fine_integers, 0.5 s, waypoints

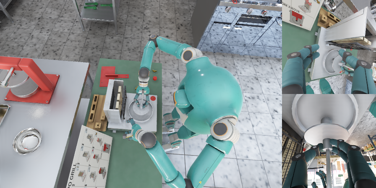R 363 -90 160, 13 61 -78, -97 24 2, 16, tips 0 -22 145, 12 10 146, -12 12 146. L 484 83 258, 33 -54 -77, -8 -83 55, 51, tips 0 34 146, 12 -33 147, -12 -33 147. Base. Camera 508 355 1174, -13 -46 -88, -98 18 5
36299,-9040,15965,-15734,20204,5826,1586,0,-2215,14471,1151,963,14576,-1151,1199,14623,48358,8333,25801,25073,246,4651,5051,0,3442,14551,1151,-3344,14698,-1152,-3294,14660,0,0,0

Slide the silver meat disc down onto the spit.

36395,-8903,16097,-15835,20145,5747,3959,0,-3351,14512,1152,2762,14605,-1152,2705,14655,48397,8352,25794,25072,247,4643,5017,0,3506,14553,1151,-3401,14703,-1151,-3263,14657,-9,-9,1
